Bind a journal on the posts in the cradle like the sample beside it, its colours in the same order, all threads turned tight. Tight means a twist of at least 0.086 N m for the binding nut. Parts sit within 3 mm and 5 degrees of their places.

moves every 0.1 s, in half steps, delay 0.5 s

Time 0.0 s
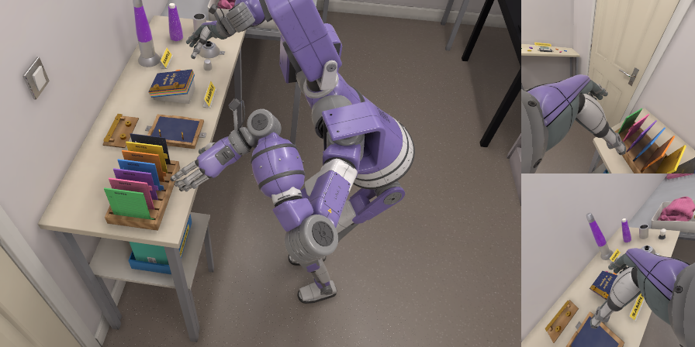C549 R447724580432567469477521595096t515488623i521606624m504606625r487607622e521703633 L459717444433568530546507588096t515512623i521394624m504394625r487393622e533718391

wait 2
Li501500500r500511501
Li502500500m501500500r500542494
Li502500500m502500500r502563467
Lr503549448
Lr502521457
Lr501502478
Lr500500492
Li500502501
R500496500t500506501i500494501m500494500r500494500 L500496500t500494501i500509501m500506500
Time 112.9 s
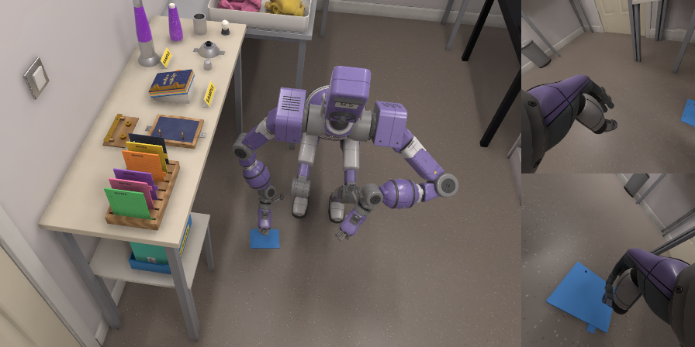C549 R513982566489599498503499400000t517539606i519551607m507544569r490541561e488867602 L590895511488597519554490584024t515473625i524434626m506434625r490460566e684846535

Rt499477516i496531512m498507522r500497510
Rt498448515i496558508m497537544r498514540
Rt497436499i501563496m498570538r497560551
Rt498451487i503540490m499571516r497582532
Rt498476486i503518492r500573501
Rt501491492i503510494m501517495r501537489
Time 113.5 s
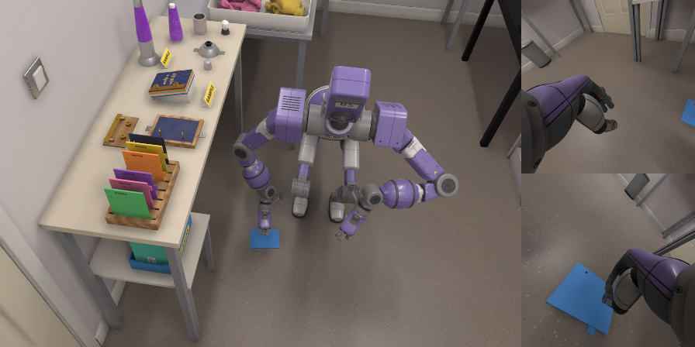C549 R513982566489599498503498400000t517537609i518555611m506544571r490541561e488867602 L590895511488597519554490584024t515473625i524434626m506434625r490460566e684846535

Rt501496496i502506496m500511495
Rt501501501i502499502m500503501r500499502
R500504500t500510508i501491508m500494507r500491508
R500508500t500513510i500487510m500489510r500487510
R500514500t500511507i500493505m500492506r500494504
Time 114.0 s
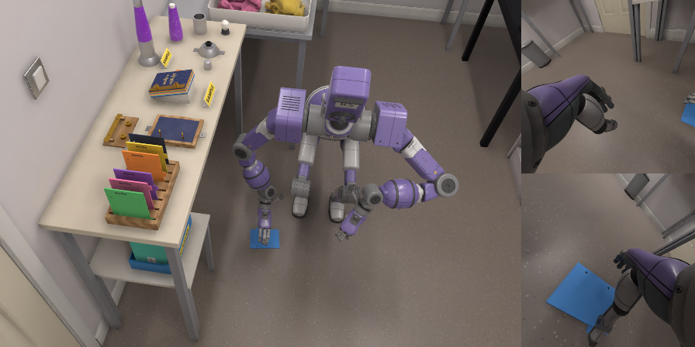C549 R513982566489599498503498400096t514467609i519625610m504622612r487624609e488867602 L590895511488597519553490584024t515473625i524434626m506434625r490460566e684846535

R498518501i500493504m500494503r500494504
R500522500t500498499i500498501m500499500r500497502
R500524500t500492495m500498501r500499501
R500526500t500498499i500499501r500499500
R500526500t500503501
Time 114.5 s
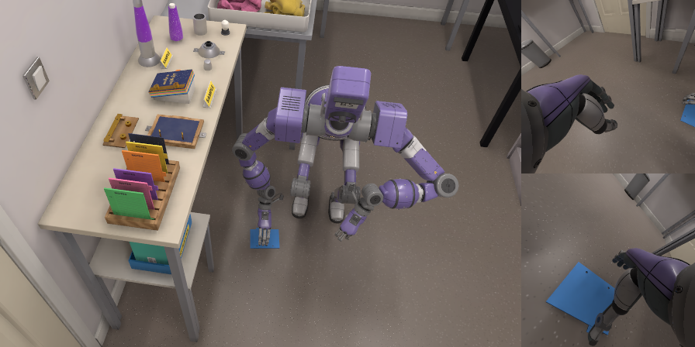C549 R513983566489599498503498400096t515475616i521619616m504619618r487619614e490868602 L590895511488597519553490584024t515473625i524434626m506434625r490460566e684846535

R500524500t500503502
R500522500t500503502
R500518500t500502501i500498501m500499501
R500512500t500499499i500499500
R500508500t500501500m499500500
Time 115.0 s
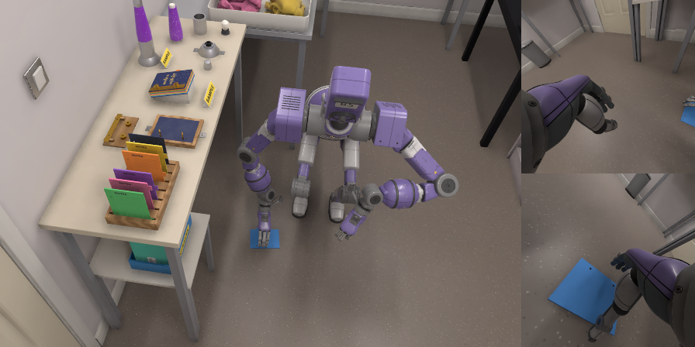C549 R513990566489599498503498400096t515474615i521615618m504615620r487616616e496872599 L590895511488597519553490584024t515473625i524434626m506434625r490460566e684846535

R500508500t501501501i500501500m500501500
R500510500t500502501i500501500
R500512500
R500510500
R500508500t500501501i500497502m500496502r500499501
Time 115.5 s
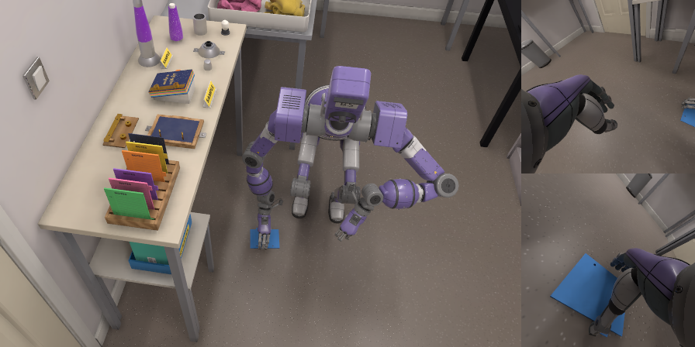C549 R513994566489599498503498400096t515478617i521613619m504614621r487615616e501875597 L590895511488597519554490584024t515473625i524434626m506434625r490460566e684846535

R500506500t500503502i500495503m500494503r500496503
hold
Rt500503501m500499500r500496502
Rt500507502i500496501m500497500
Rt500508502i500496501
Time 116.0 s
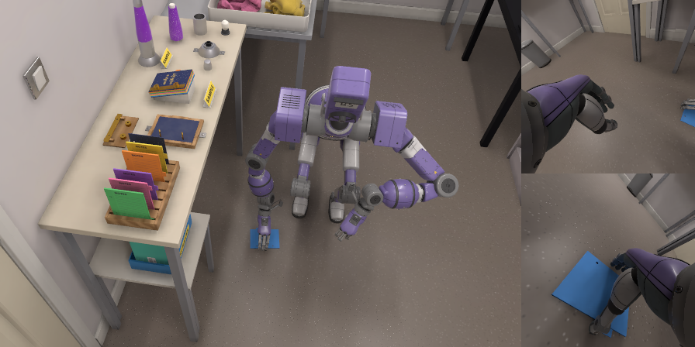C549 R513997566489599498503498400096t515480618i521614620m504615621r487615616e504877595 L590895511488597519553490584024t515473625i524434626m506434625r490460566e684846535

Rm500497501
R497500499500504500500r500495502
R494502496500508500500t500504501i500497501
R489502493500514500500t501503501
R485502488500520500500i500496502
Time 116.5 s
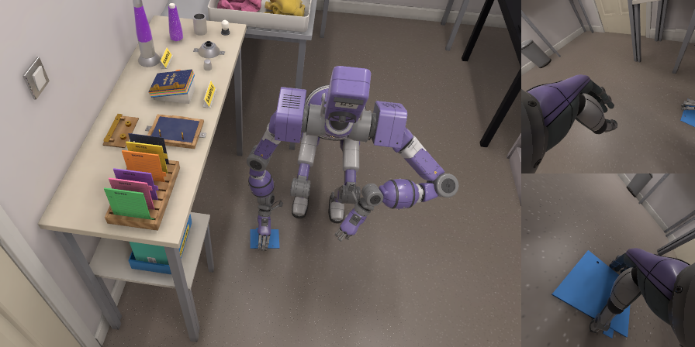C549 R513997565489599498503498400096t515483620i521608622m504611623r488610619e505877595 L590895511488597519554490584024t515473625i524434626m506434625r490460566e684846535

R481502488500526500500
R478502486500530500500
R478502486500532500500
R478502484500534500500
R478502486500534500500i499496501r500499500
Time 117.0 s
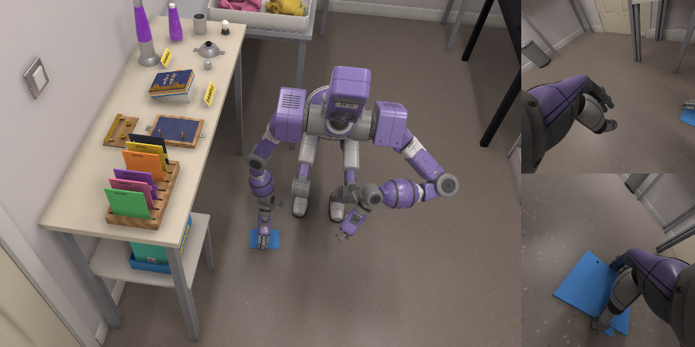C549 R512997565489599499496499400096t515486621i521609622m505609623r488606621e505877595 L590895511488597519553490584024t515473625i524434626m506434625r490460566e684846535

R476502485500534500500
R476502485501534502500
R478504484501532502500
R478502486500532500500m499499501
R476502485500534500500t502504502
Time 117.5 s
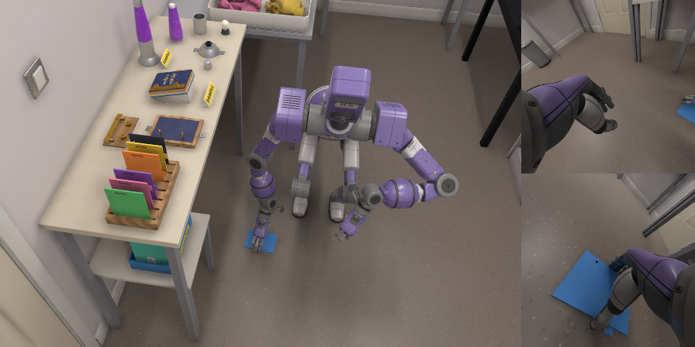C549 R507997561490599502470499405096t515485621i522608623m505609623r488605621e506878596 L590895511488597519553490584024t515473625i524434626m506434625r490460566e684846535

R478502486500534500500
R476504487502534499500
R476504487502534499500t502504501i500498501m498501500r500499500
R475504488502534499500t502503501
R476504487500532500500i500499501
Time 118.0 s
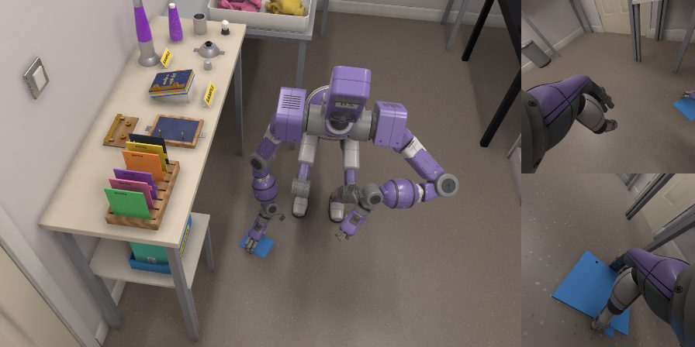C549 R502997557491599504442498419096t515485621i521608623m505608624r488605621e509879594 L590895511488597519553490584024t515473625i524434626m506434625r490460566e684846535

R476504487500532500500t501501500m499501501
R476502487502534499500
R476502487502534499500t501501500i500499500
R477504489502530499500
R478504491502528499500t500501500
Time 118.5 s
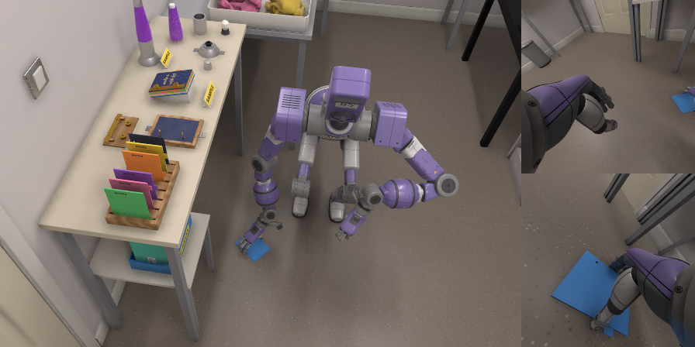C549 R497997554493599507423499437096t515484621i521608623m504608623r488604621e511880591 L590895511488597519553490584024t515473625i524434626m506434625r490460566e684846535

R484504495502520499500
R488504496502514499500m500502500
Rt500501501i500501500m500501500
Rt501500500
Rt500499499i500502499m500502499r500502500
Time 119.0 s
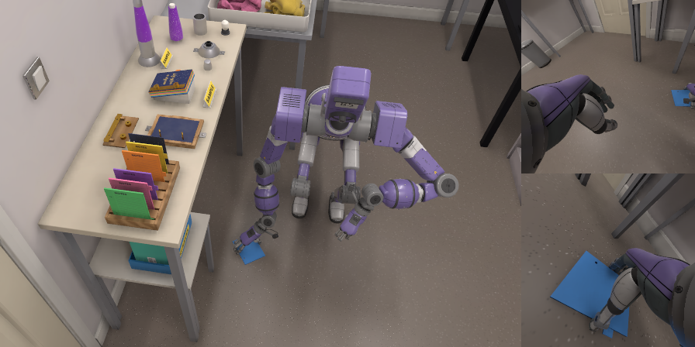C549 R492997551494599508409498459096t515483621i521606624m504607624r488604621e514881585 L590895511488597519553490584024t515473625i524434626m506434625r490460566e684846535

Rt500499499i500502499m500503499r500503500
Rt500498498i500503499m500505498r500503500
Rt500496498i500507497m499508497r500506498
Rt499496498i500512493m499510495r500509495
Rt500498499i500511493m499506497r500509495
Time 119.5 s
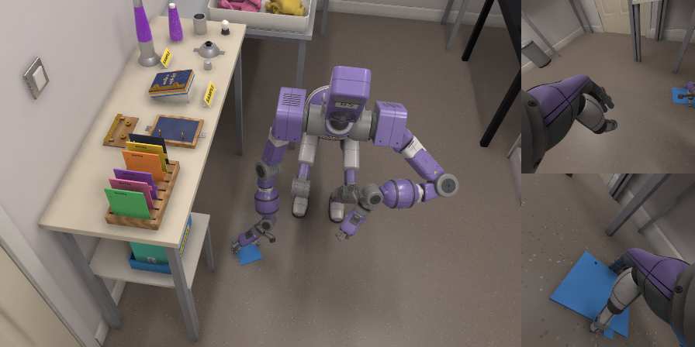C549 R490997550494599509406497467096t515482620i521606624m505606624r488604621e515881583 L590895511488597519554490584024t515473625i524434626m506434625r490460566e684846535

Ri500508494m500502499
Ri500504497
Ri500502498
hold
hold
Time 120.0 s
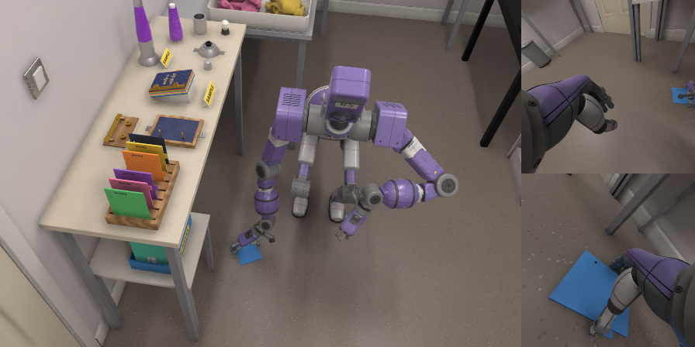C549 R490997550495599510406498467096t515477617i521614620m504616619r488613618e515881583 L590895511488597519554490584024t515473625i524434626m506434625r490460566e684846535

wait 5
R500496500
R500492500
R500486500e477492520
R500480500e471490527
R499474503499492498500e462488536
R498468501501482497500
R500462500501472497500
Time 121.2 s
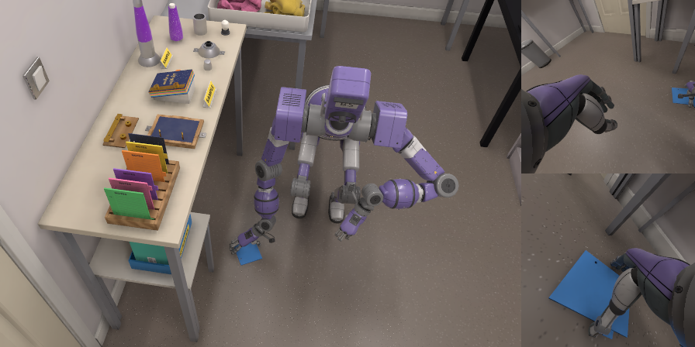C549 R490997550495599510405498467096t515478617i521616620m504616619r488617616e514881584 L590895511488597519553490584024t515473625i524434626m506434625r490460566e684846535

R502460499501464496500
R500460500502460495500
R500462500502460495500
R500470500501468497500
R500480500499480498500
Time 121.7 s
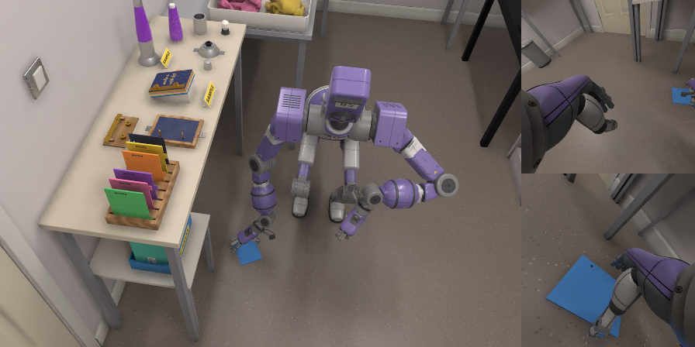C549 R490990550495599510409500459096t515477617i521616620m504616619r488617616e504877593 L590895511488597519554490584024t515473625i524434626m506434625r490460566e684846535

R500490500499490498500
hold
R500500500
hold
hold
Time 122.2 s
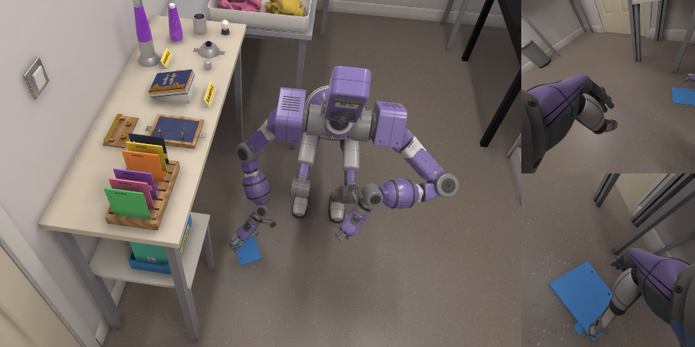C549 R490980550495599509427503432096t515477617i521616620m504616619r488617616e492870601 L590895511488597519553490584024t515473625i524434626m506434625r490460566e684846535

Rt500501501i500502498m500495501r500499500
Rt500504503i498498501m500470500r500482503
Rt500507504i496494502m501439481r500443493
Rt500509504i495492503m502439460r502429466
Rt500507503m501464460r503450450
Rm501489478r502481464
Rm501498493r501497486
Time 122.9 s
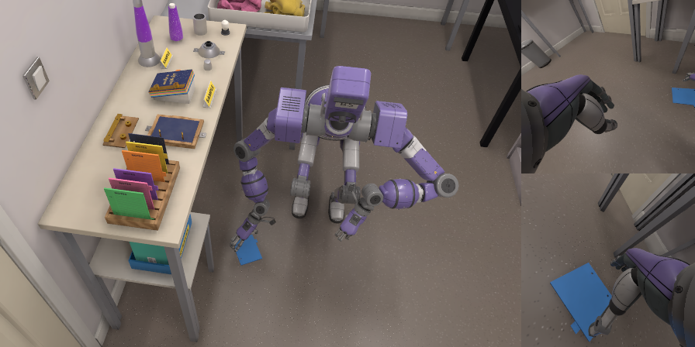C549 R490980550495599509428503431096t515479618i520614621m504605621r488611617e491869601 L590895511488597519553490584024t515473625i524434626m506434625r490460566e684846535

Rm500499496r500500494
Rm500499496r500501495
B500496497
B501490491
B502482483
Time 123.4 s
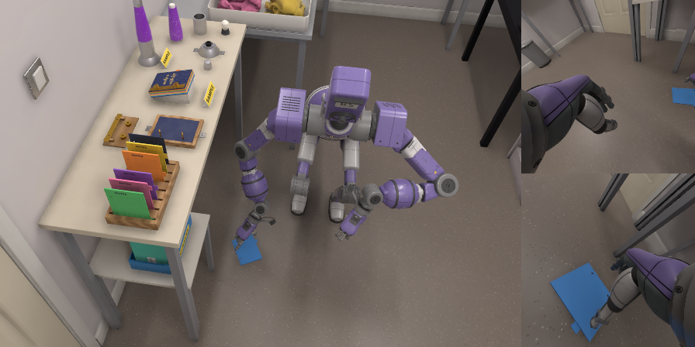C549 R490980550495599509428503431073t515488623i515606624m506544578r490540572e491869601 L590895511488597519554490584024t515473625i524434626m506434625r490460566e684846535

B502475477
B502470473
B502467470
B502467470
B502468470
